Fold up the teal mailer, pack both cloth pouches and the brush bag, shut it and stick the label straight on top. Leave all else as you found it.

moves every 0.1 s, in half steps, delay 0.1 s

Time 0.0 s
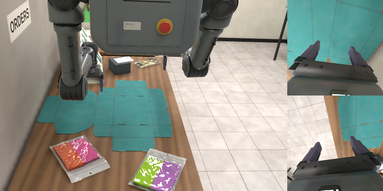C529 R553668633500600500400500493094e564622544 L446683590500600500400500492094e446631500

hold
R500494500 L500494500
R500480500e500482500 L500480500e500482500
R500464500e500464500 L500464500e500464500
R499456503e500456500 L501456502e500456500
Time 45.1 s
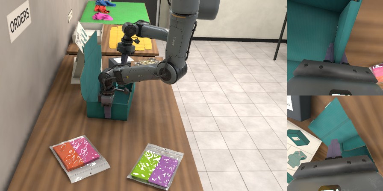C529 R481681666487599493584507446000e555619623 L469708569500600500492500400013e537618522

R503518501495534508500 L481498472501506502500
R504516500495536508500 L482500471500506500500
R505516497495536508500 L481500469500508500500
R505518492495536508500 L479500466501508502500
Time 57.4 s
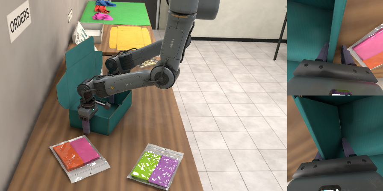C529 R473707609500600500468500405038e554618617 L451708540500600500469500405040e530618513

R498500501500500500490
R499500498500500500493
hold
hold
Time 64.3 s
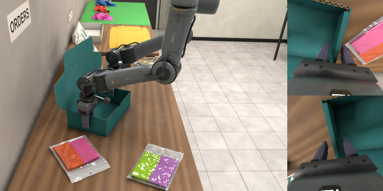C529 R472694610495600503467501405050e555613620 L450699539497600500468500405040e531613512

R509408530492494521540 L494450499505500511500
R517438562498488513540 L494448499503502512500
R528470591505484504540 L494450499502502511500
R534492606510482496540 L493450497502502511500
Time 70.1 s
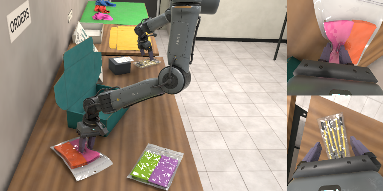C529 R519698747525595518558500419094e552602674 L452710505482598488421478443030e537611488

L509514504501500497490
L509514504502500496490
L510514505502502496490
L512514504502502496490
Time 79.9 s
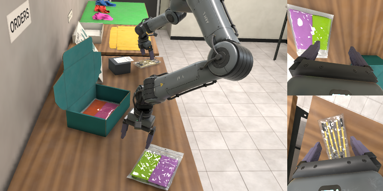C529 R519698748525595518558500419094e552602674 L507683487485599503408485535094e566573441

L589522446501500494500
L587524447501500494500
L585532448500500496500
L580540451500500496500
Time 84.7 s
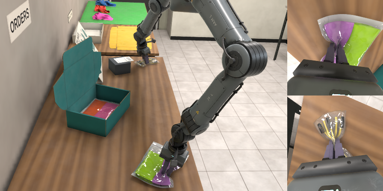C529 R518710749525595518558500419008e529591683 L537710476481598507410479537013e578574447

hold
hold
R500488507e552524494 L504494500
R499472503e590536490 L504476500
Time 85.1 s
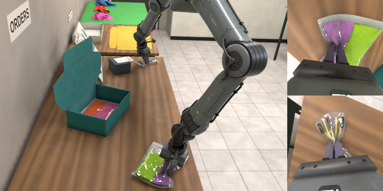C529 R517710750525595518558500419008e529591683 L537709476481598507410479537013e578574447

R504462495e582524492 L506466501
R500460496e559510497 L500460500
R497460499 L494458499
R496454482499496503500 L500440500497500502492
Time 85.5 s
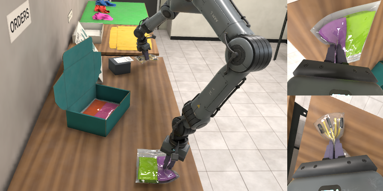C529 R517703749525595518559500419008e546597681 L538703476482598507409481537011e578568443

R489444451496492505500 L500412500490500506500e473430453
R486452424495488508500 L501394497481500512500e449426444
R480468407497484511500e563530438 L496390500476500515500e441442454
R479480400497482511500e554526434 L499390503473498514497e453464470
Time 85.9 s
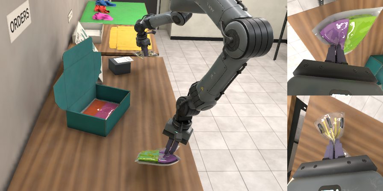C529 R514691737519596518564502423008e560602673 L537682476476597497410479539008e572555434

R478484399496482512500e543522432 L501388502472498515500e482484490
R477484397496482512500 L486402511476500515500e508510505
R477484397495484510500 L461424531486498511500e514536515
R475484398495484510500 L437454555497498507504e500558519
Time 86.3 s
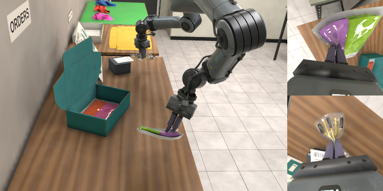C529 R510686715508598518574506433008e571607658 L535659478467592481412478542009e566550430

R473482399496482512500 L421482570507500503500e492564521
R478484399496482512500 L413498577513500502500e494562525
R477484397496482512500 L414502578514500501500e493562528
R477484397496482512500 L415500576515500502500
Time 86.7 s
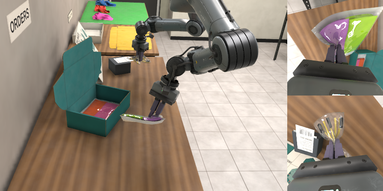C529 R504683692497599516581511443008e578608645 L518655493466593485412474540010e566563435

R475482398496482512500 L415500576515500502500
R475482398496482512500 L416500577514500501500
R475482398496482512500 L415498580514500501500
R478484399496482512500 L417498579514500501500e526568566
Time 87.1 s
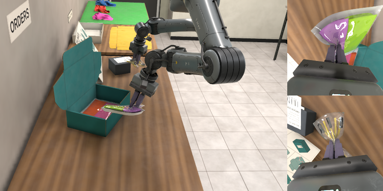C529 R499678669486598512587517454008e587605641 L499655510465594495412469537010e562577442

R478484399495482510500 L418500576516500499500e555580605
R479484408495484510500 L419500575516500499500e553590636
R479484417496486512500 L418500574514500501500e527586650
R488490442498490508500 L425502581514500501500e485570624
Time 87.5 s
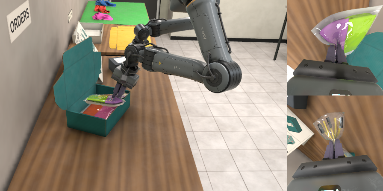C529 R494675650478597507590523464008e593602647 L483655525466594504412466534010e569595463

R495496477 L435504589513500502500e448552579
R496500493 L457506594510500501500e421534528
L492510606507500500500e400518486
L512514600e394508476
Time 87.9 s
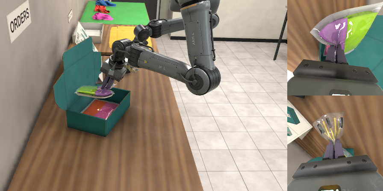C529 R492674643474597505591526468008e593600652 L469656548465593513412463530010e560607482

L519516589503500501500e409506497
L514510562e446506507
L507504526e482504504
L502500503502500499500e503502501
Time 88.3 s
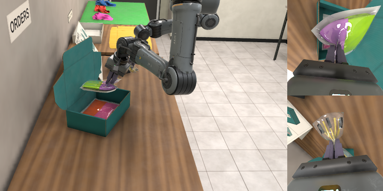C529 R492674643474597505591526468008e593600652 L472659564465593514412462530010e539609480

Le504500500
hold
L500500500
hold
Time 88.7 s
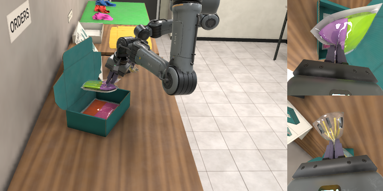C529 R492674643475597505591526468008e593600651 L472659564465593515412462529010e540609480

hold
R497500499 L499500498
hold
hold
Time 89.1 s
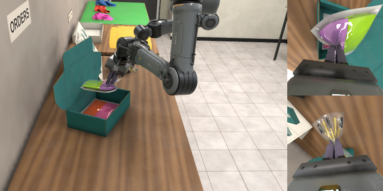C529 R492674643475597505591526468008e593600651 L472659564465593515412462529010e540609480

R499500498
hold
R500500500 L500500500
L489522502499500498500
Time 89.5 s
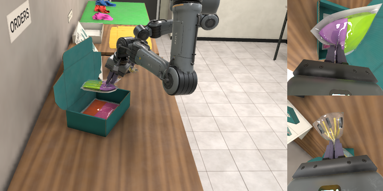C529 R492674642475597505591526468008e592600651 L472659564465593515412462529010e540609480

L473556505496500493500
L465578508494500490500
L465584508494500490500
L478586502492500486500
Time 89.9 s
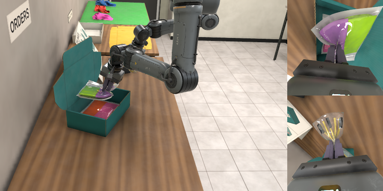C529 R492674642475597505591526468008e593600652 L467670565470595512410468530010e542612489

L494590499492500479500
L510588496493500476500
L520582495491500477500
L523568491493500481500e490500541
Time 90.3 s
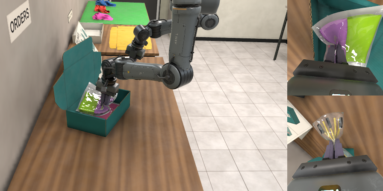C529 R492674642475597505591526468008e593600652 L466689565484599506407483532010e540613503

L519552493495500484523e495500534
L517534497496500490500
hold
hold
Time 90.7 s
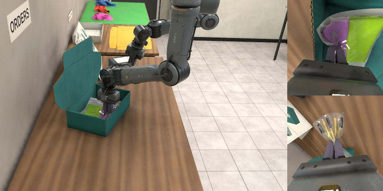C529 R492674642475597505591526468008e593600652 L470701564496600502406495533010e538614510

hold
hold
hold
hold
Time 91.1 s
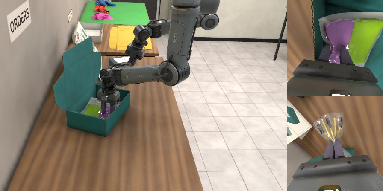C529 R492674642475597505591526468008e593600651 L470702563496600502406495533033e538614510

L500456500504500507500
L499410498510500513500
L498396492512500516500
R498500492 L490402483510500517517
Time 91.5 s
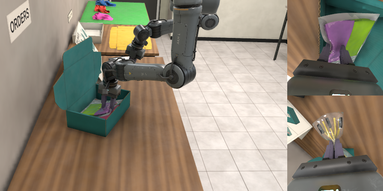C529 R492674642475597505591526468008e593600651 L470689563489599507406488532034e543614505

R484500458497498499500 L469424458505500516500
R471500419493498500500 L450448430501498513500
R464498400490500499500 L439466416500498512500
R467498401492498498500 L441474414499500510500
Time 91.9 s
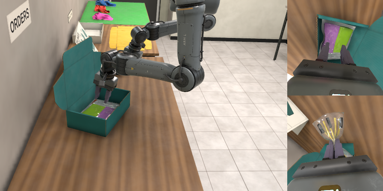C529 R488674630475597501591524467008e589602652 L462674552478597510408476531045e549612498

R468500402492498498500 L441476414498500508500
R467500401490500499500 L439474413498500508500e503502531
R466500399490500499500 L441474414499500510500
R467500401493498500500 L442476416499500510500
